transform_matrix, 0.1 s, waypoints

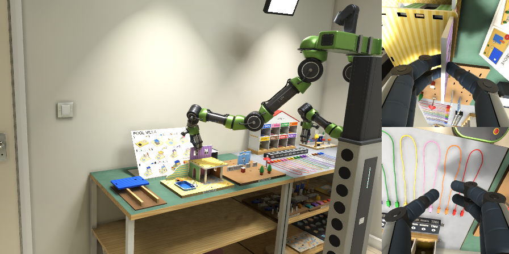R 390 -257 206, 0 0 -100, -25 97 0, 18, tips 0 -18 145, 12 17 147, -12 17 147. L 588 521 193, -14 -26 -96, 99 -8 -12, 0, tips 0 8 145, 12 -10 146, -12 -9 146. Base. Camera -926 1640 680, 80 -56 -19, -57 -82 5
right matrix: -0.969 -0.248 0.001 0.390 -0.248 0.969 -0.004 -0.257 0.000 -0.004 -1.000 0.206; gripper: 0.018; thumb: 0.000 -0.018 0.145; index: 0.012 0.017 0.147; middle: -0.012 0.017 0.147
left matrix: 0.041 0.990 -0.136 0.588 0.963 -0.076 -0.260 0.521 -0.268 -0.120 -0.956 0.193; gripper: 0.000; thumb: 0.000 0.008 0.145; index: 0.012 -0.010 0.146; middle: -0.012 -0.009 0.146
base: 0.000 0.000 0.000

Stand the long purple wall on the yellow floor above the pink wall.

right matrix: -0.852 -0.519 0.077 0.452 -0.513 0.855 0.078 -0.190 -0.106 0.027 -0.994 0.193; index: 0.012 0.016 0.146; middle: -0.012 0.017 0.146
left matrix: 0.041 0.989 -0.139 0.588 0.962 -0.077 -0.261 0.521 -0.269 -0.123 -0.955 0.193; gripper: 0.003; thumb: 0.000 0.010 0.145; index: 0.012 -0.012 0.146; middle: -0.012 -0.011 0.147
base: 0.000 0.001 -0.001
